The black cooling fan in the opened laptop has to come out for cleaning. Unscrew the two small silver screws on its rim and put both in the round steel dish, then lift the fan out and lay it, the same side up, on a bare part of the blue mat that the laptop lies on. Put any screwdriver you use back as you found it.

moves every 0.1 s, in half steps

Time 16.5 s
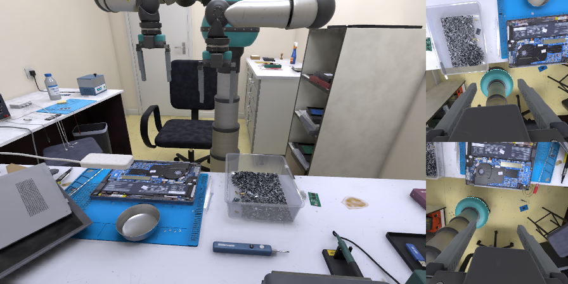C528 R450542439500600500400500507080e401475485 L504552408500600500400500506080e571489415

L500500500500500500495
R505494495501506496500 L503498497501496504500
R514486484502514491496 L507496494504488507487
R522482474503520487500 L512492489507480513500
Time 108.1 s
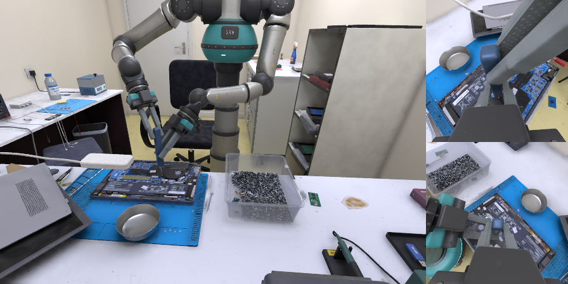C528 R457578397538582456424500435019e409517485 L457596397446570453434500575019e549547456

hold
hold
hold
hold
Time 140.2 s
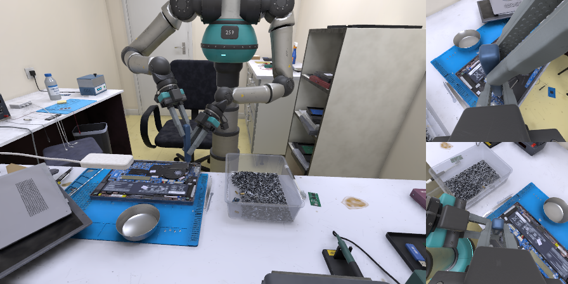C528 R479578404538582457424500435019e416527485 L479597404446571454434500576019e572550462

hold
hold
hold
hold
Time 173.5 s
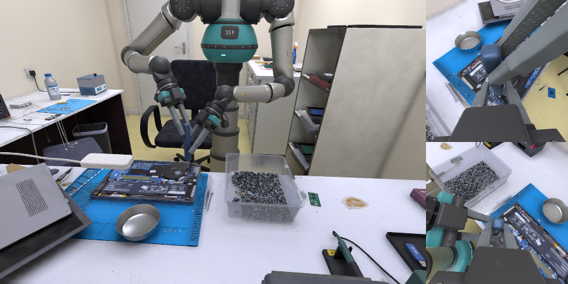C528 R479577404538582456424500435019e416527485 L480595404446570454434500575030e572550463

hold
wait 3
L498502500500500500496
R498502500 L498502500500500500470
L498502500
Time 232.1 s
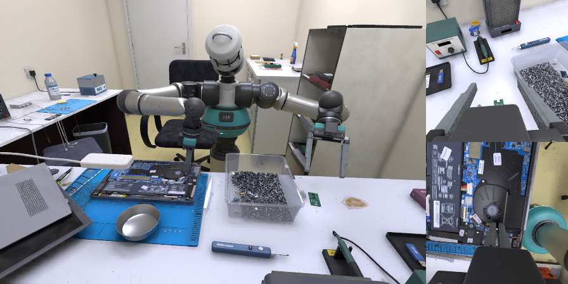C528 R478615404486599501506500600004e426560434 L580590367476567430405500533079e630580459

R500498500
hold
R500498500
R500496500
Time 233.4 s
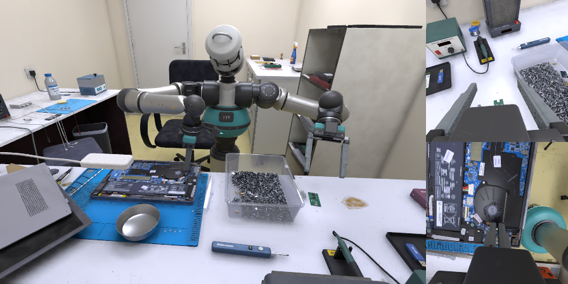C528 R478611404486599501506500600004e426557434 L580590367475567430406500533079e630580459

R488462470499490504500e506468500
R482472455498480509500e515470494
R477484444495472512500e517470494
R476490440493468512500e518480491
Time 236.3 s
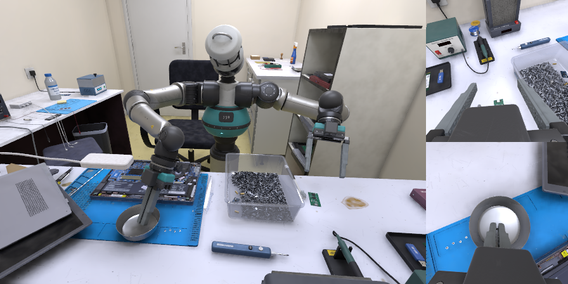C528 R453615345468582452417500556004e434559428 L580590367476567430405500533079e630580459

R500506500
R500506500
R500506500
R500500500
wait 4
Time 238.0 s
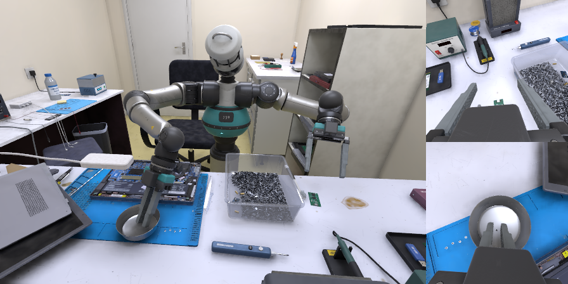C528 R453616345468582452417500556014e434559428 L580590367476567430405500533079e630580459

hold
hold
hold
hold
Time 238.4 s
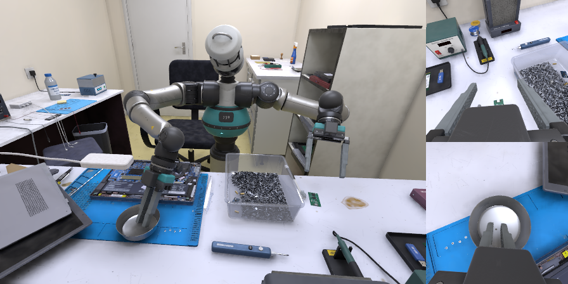C528 R453616345468582452417500556014e434559428 L580590367476567430405500533079e630580459

hold
hold
hold
hold
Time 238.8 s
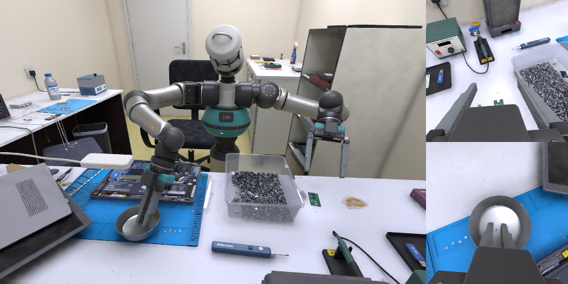C528 R453616345468582452417500556014e434559428 L580590367476567430405500533079e630580459

hold
hold
hold
hold
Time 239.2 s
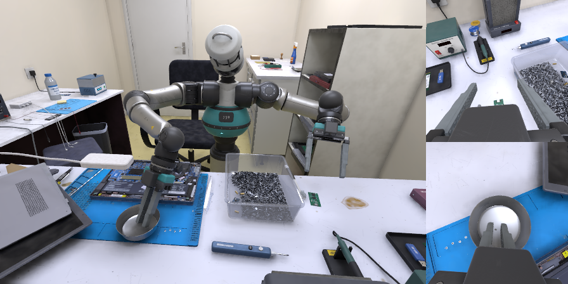C528 R453616345468582452417500556014e434559428 L580590367476567430405500533079e630580459

hold
hold
hold
hold
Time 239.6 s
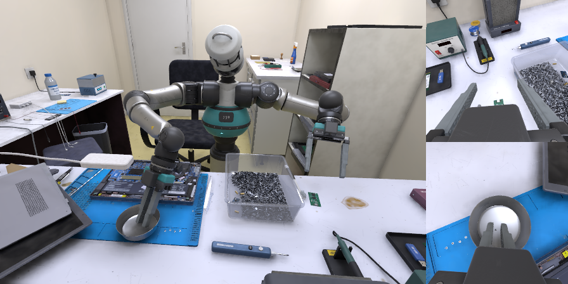C528 R453616345468582452417500556014e434559428 L580590367476567430405500533079e630580459

hold
hold
hold
hold
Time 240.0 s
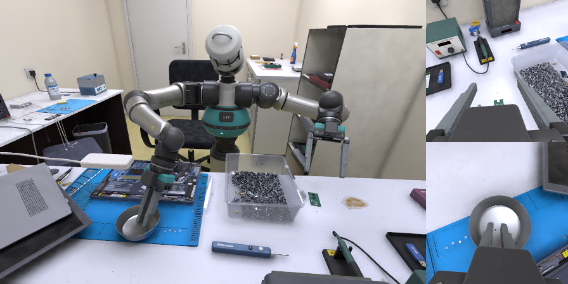C528 R453616345468582452417500556014e434559428 L580590367476567430405500533079e630580459

hold
R506484509
R511466518
R513454526501502498500
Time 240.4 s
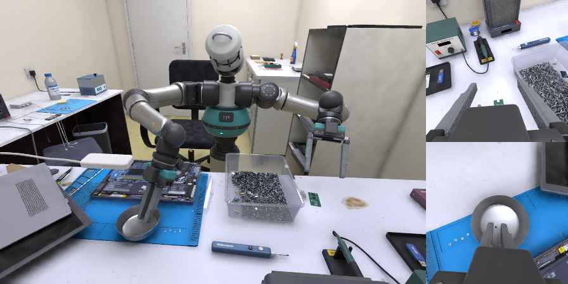C528 R455612347468582452417500556014e433558429 L580590367475567430405500533079e630580459

R511454534505506495500
R505464552510514491500
R500474566515520486500
R497482571518524483500
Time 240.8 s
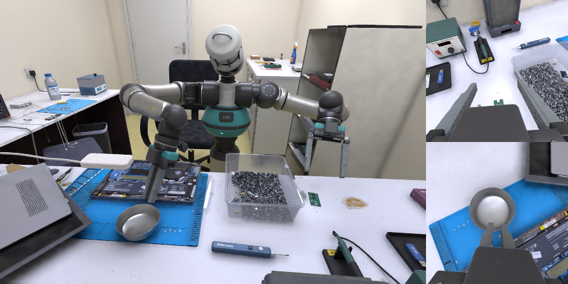C528 R456604358470587461423502563014e430554432 L580590367475567430406500533079e630580459

R497486571518524481500e482486517
R495490571520526481500e480486519
R495490571520526482500
R497492571518524483500
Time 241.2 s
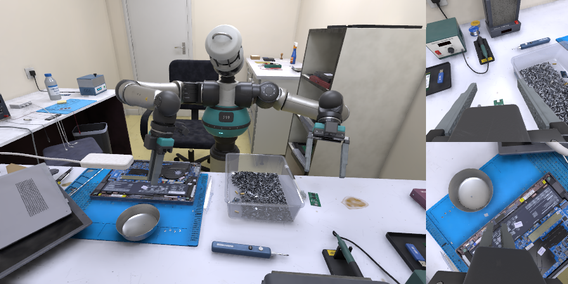C528 R455602373477595478436502577014e425551437 L580590367475567430406500533079e630580459

R497498571518526481500
R498510566515526480500
R499522562515524480500
R499534554514522482500
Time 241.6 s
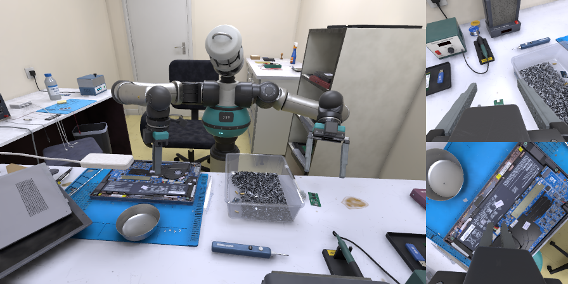C528 R455603386487599491450502587014e418554443 L580590367475567430406500533079e630580459

R502540547510520483500
R503536536507516486500
R503528526505512488500
R501516512
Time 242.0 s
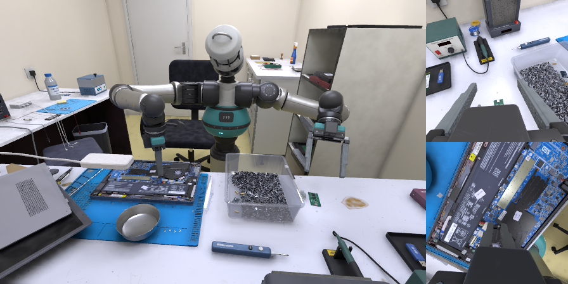C528 R455611396499600499464500593014e413558448 L580590367475567430406500533079e630580459

hold
hold
R500502502
R500506502
R500508502
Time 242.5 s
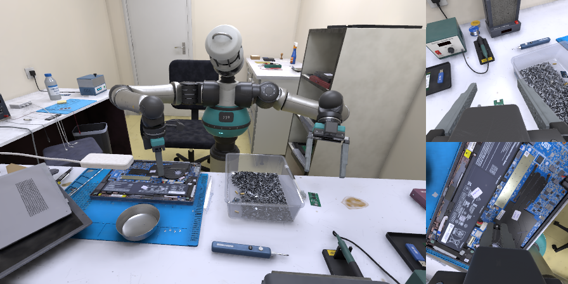C528 R456612397500600500464500593014e413559449 L580590367476567430405500533079e630580459

R500508502
R500508500
R500508500
R500506500
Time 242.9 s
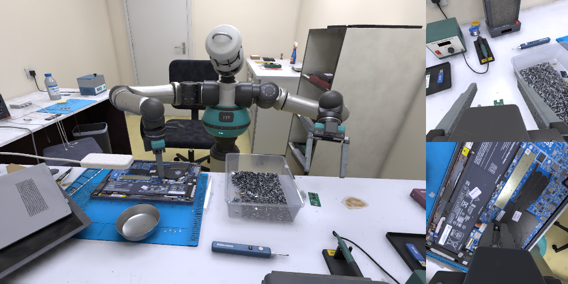C528 R456614397500600500464500593014e412560449 L580590367476567430405500533079e630580459

R500504500
R498504500
hold
R498502499
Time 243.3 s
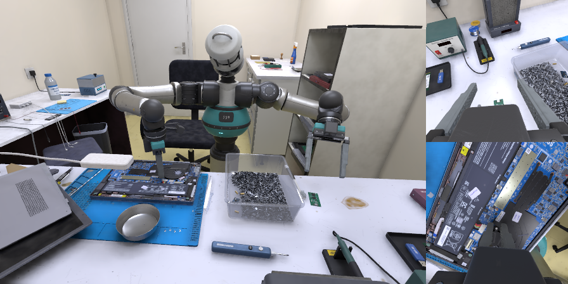C528 R455615397500600500464500593014e412560449 L580590367475567430405500533079e630580459

R500500500
hold
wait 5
R501500498502500500497
hold
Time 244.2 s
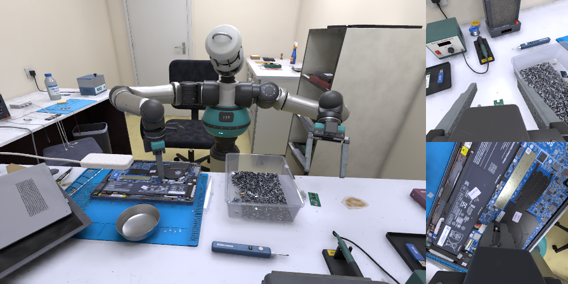C528 R456615397500600500464500593011e412560449 L580590367476567430405500533079e630580459

R500500500500500500497
hold
R500500500500500500497
hold
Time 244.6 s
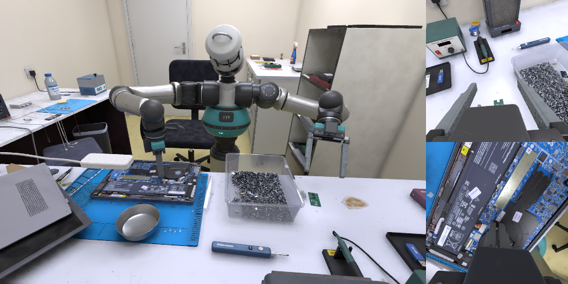C528 R456615397500600500464500593004e413560449 L580590367476567430405500533079e630580459

hold
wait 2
R500498500500500500506
hold
hold
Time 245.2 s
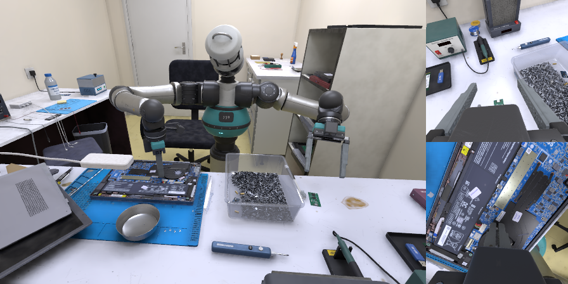C528 R456615397500600500464500593004e413560449 L580590367476567430405500533079e630580459

R500498500
hold
R500498500
R500498498
R500496498
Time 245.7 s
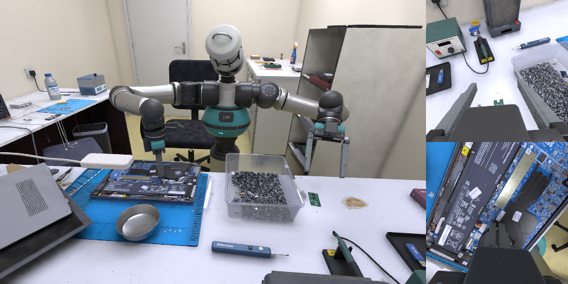C528 R456614397500600500464500593004e413560449 L580590367476567430405500533079e630580459

R500496500
R500496500
R500494500
R500494500
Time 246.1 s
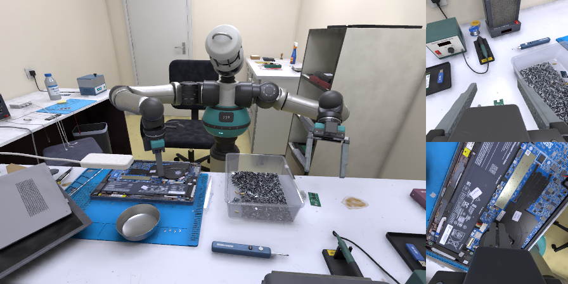C528 R456613397500600500464500593004e413559449 L580590367476567430405500533079e630580459

hold
hold
hold
R499480494
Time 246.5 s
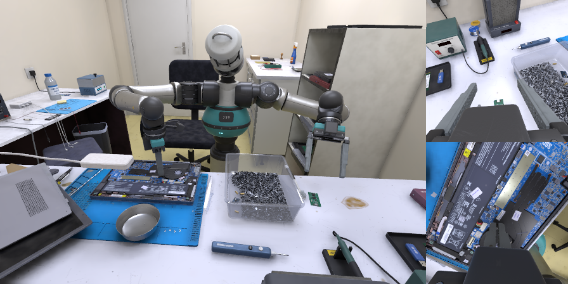C528 R455612397500600501464500593004e413559449 L580590367476567430405500533079e630580459

R498462486499498502500
R498462468494492508500
R493474448489484513500
R492484436486478518500
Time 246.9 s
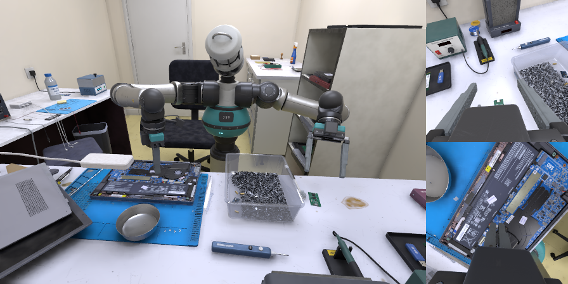C528 R454605388494600495456502590004e416556445 L580590367476567430405500533079e630580459

R493490432485474520500
R492494430483472523500
R492494430483474523500
R492494430483474521500e524488480
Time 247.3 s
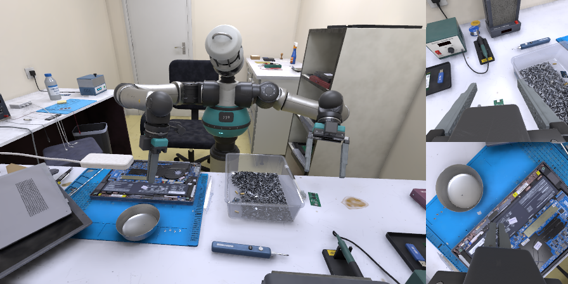C528 R453603373480596481439503579004e423555438 L580590367476567430405500533079e630580459

R492494430483474521500
R492496430483474521500
R492502430485474520500
R491514434486478518500
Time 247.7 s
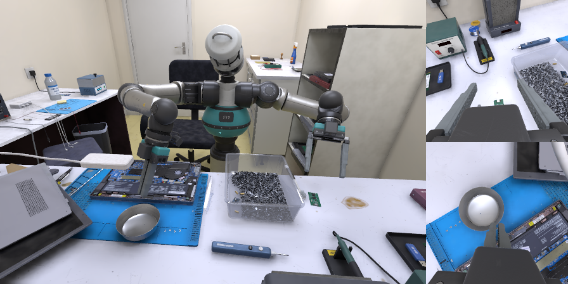C528 R451603358470589465424501565004e428554433 L580590367476567430405500533079e630580459

R491526442487482514500
R490538453488486509500
R488542460489490507500
R490540468493492504500
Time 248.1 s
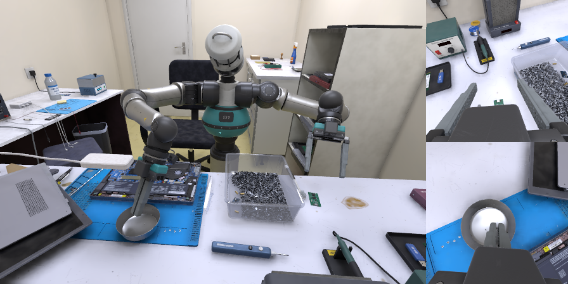C528 R449611347468584455418499558004e430558431 L580590367476567430405500533079e630580459

R492534475495494503500
R495518487
R499506496498500500500
hold
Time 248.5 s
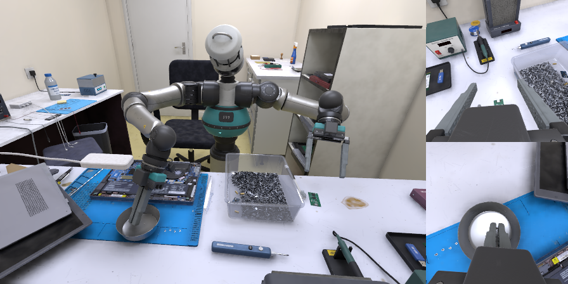C528 R448615345468582453417500556004e431561430 L580590367476567430405500533079e630580459

hold
hold
R500502500e502492500
R500504500
R500504500
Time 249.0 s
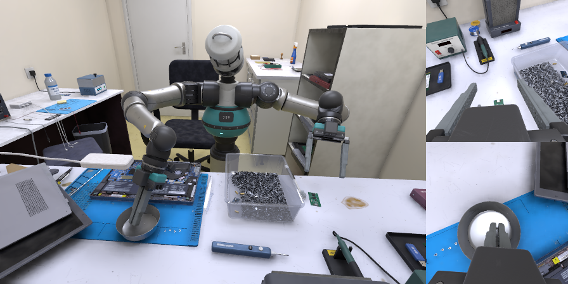C528 R448615345468582453417500556004e431560430 L580590367476567430405500533079e630580459

R500504500
R500504500
R500506500
R500506500
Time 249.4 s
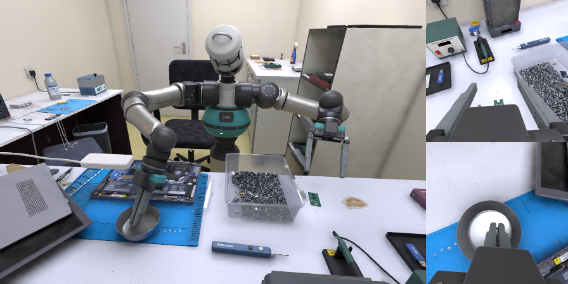C528 R448616345468582453417500556004e431561430 L580590367476567430405500533079e630580459

R500500500
hold
hold
hold
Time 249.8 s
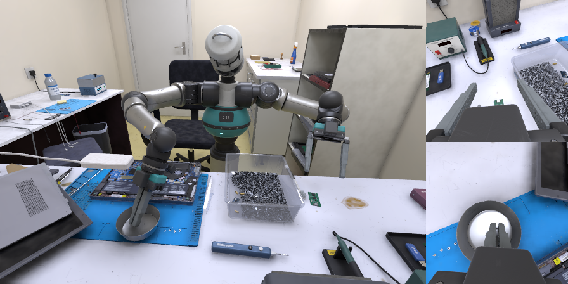C528 R448616345468582453417500556004e431561430 L580590367475567430405500533079e630580459

hold
hold
hold
hold
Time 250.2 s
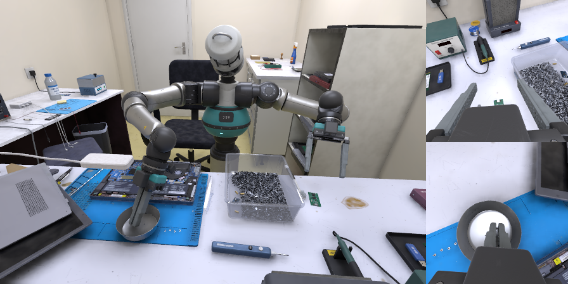C528 R448616345468582453417500556004e431561430 L580590367475567430405500533079e630580459

hold
hold
hold
hold
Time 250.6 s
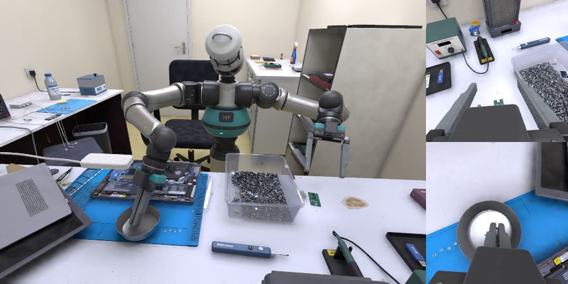C528 R448616345468582453417500556004e431561430 L580590367476567430405500533079e630580459

hold
hold
hold
hold
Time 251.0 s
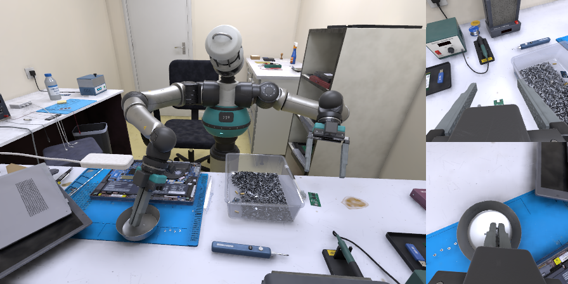C528 R448616345468582453417500556004e431561430 L580590367476567430405500533079e630580459

R500500500500500500511
hold
hold
hold
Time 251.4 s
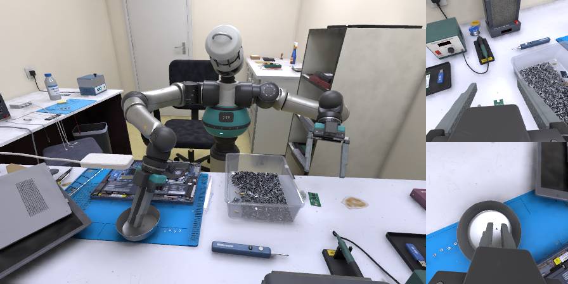C528 R448616345468582453417500556015e431561430 L580590367476567430405500533079e630580459

hold
hold
hold
hold
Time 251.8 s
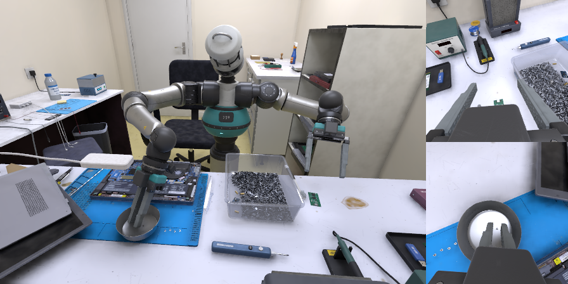C528 R448616345468582453417500556015e431561430 L580590367476567430405500533079e630580459

hold
hold
hold
hold
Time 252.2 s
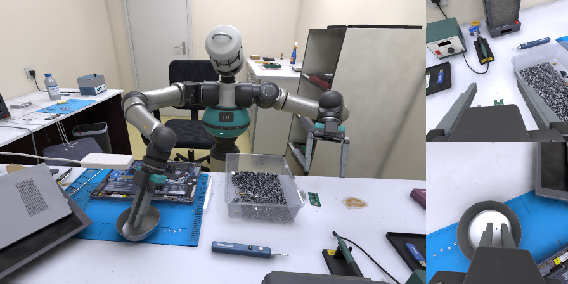C528 R448616345468582453417500556015e431561430 L580590367476567430405500533079e630580459

hold
hold
hold
hold
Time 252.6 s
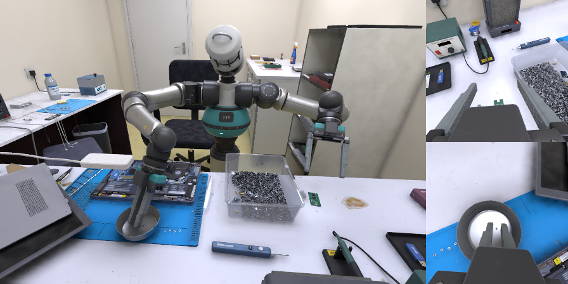C528 R448616345468582453417500556015e431561430 L580590367476567430405500533079e630580459

hold
hold
hold
hold
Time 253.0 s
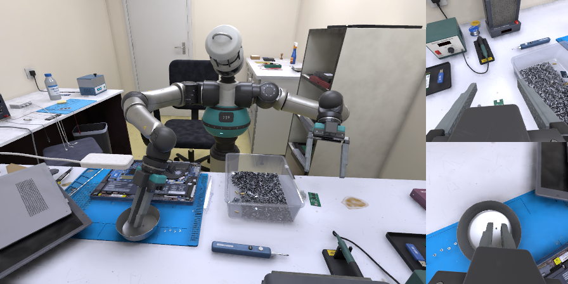C528 R448616345468582453417500556015e431561430 L580590367476567430405500533079e630580459

hold
hold
hold
hold
